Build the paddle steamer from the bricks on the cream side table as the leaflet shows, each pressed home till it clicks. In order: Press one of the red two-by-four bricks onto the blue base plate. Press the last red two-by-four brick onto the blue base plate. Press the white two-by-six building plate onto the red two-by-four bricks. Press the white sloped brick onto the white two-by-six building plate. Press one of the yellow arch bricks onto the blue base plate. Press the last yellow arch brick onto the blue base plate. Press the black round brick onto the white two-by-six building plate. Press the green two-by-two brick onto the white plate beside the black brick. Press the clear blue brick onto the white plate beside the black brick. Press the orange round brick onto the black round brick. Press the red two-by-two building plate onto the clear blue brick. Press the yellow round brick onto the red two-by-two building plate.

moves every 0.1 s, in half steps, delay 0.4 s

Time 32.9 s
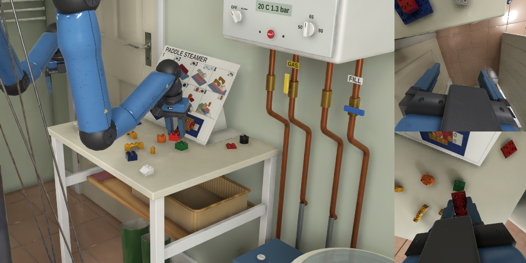C521 R485656650509597524596498473031e438626574 L372649741503600508406506466094e351618663

R423498596503452503500
R425498595504452505500
R423500596505452503500
R425502595505454503500
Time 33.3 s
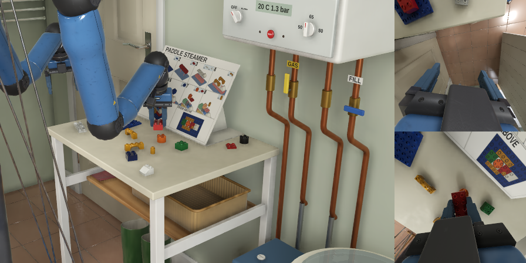C521 R468655671499597523600499508031e440624587 L372649741503600508406506466094e351618663

R427502591508456504500
R433506583508460504500
R446512570508466504500
R461518550507476502500
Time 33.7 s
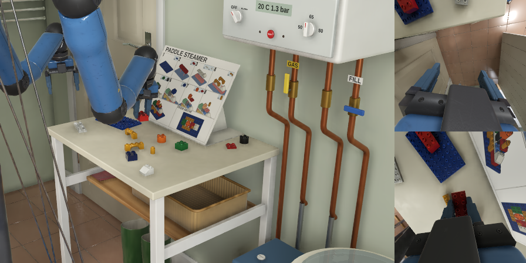C521 R451655692488597523590501544031e440617603 L372649741503600508406506466094e351618663

R477524529504486502500
R490518513503492500500
hold
hold
